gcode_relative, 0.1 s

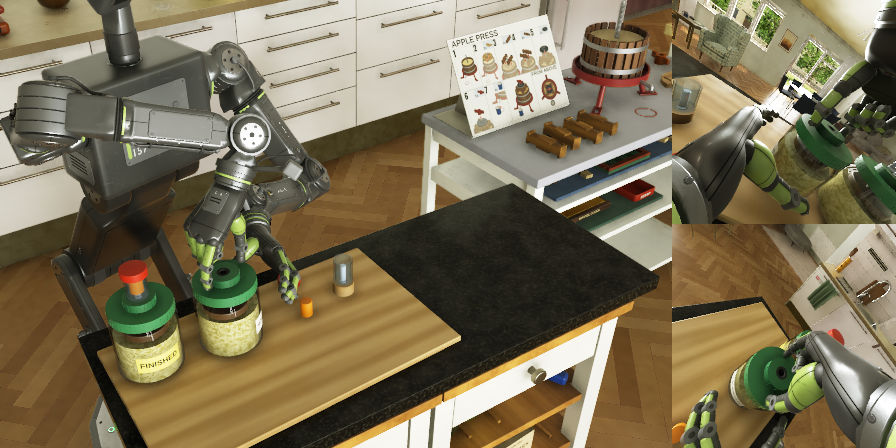R 507 -156 160, -1 0 -100, 22 -98 0, 46, tips 15 5 124, 15 88 125, 7 43 74, -10 40 66, -22 39 60. L 493 -107 89, 34 -90 -27, -94 -32 -10, 96, tips 15 26 115, 21 -119 115, 4 -121 117, -12 -121 113, -28 -117 92. Base. Camera 1318 -705 888, -59 59 -56, 71 70 -2

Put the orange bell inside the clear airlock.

T1 G91 G1 X-0.2 Y-0.3 Z6.2 A-0.1 B0.2 C0.0 S45.3
T2 G91 G1 X-4.0 Y11.6 Z2.7 A0.0 B0.0 C0.0 S95.9
